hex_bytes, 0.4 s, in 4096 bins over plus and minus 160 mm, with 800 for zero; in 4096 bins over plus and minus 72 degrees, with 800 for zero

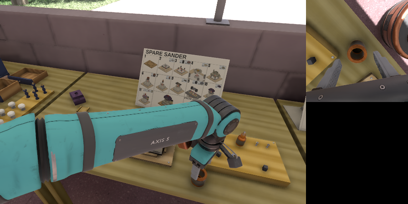R 164 515 332, 0 100 0, -70 0 -71, 70. Camera 1434, 1 60 80, 100 -1 0

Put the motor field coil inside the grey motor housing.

8168018A68008008005C6
